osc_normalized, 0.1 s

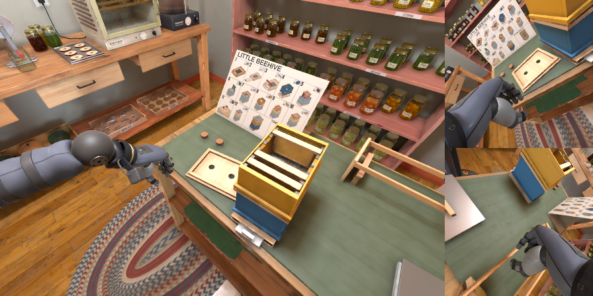R 317 -611 996, -10 -30 -95, 43 85 -31, 13, tips 15 27 124, 15 67 125, 7 43 74, -10 40 66, -21 39 60. L 500 128 934, 0 0 -100, -71 71 0, 24, tips 15 -27 124, 21 -66 125, 4 -66 125, -12 -67 122, -28 -68 109. Base. Camera 130 -9 1421, 69 -8 -72, -12 -99 0

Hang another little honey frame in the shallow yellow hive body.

[-0.028, -0.119, -0.068, -0.010, 0.027, -0.084, 0.72, 0.000, 0.000, 0.000, 0.000, 0.000, 0.000, 0.000, 0.000, 0.000, 0.000, 0.000, 0.000, 0.000, 0.000, 0.000, 0.000, 0.000, 0.000, 0.000, 0.000, 0.000, 0.52, 0.000, 0.000, 0.000, 0.000, 0.000, 0.000, 0.000, 0.000, 0.000, 0.000, 0.000, 0.000, 0.000, 0.000, 0.000, 0.000, 0.000, 0.000]
